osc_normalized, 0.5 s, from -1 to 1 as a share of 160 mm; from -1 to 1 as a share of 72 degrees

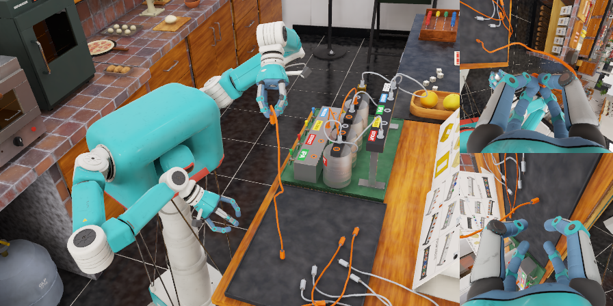R 425 -69 167, 59 41 -70, -81 31 -50, 37, tips 0 -25 123, 24 0 123, 0 25 123, -25 0 123. L 498 58 501, 45 -57 -69, 84 2 54, 2, tips 0 12 121, 6 0 118, 0 -3 118, -14 0 123. Base. Camera 1184 -695 1138, -61 53 -59, 71 70 -11

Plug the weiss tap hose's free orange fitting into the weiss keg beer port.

[0.174, 0.101, -0.204, -0.020, -0.024, 0.007, 0.42, 0.000, 0.000, 0.000, 0.000, 0.000, 0.000, 0.000, 0.000, 0.000, 0.000, 0.000, 0.000, 0.000, 0.000, 0.000, 0.000, 0.000, 0.000, 1.00, 0.000, 0.000, 0.000, 0.000, 0.000, 0.000, 0.000, 0.000, 0.000, 0.000, 0.000, 0.000, 0.000, 0.000, 0.000]
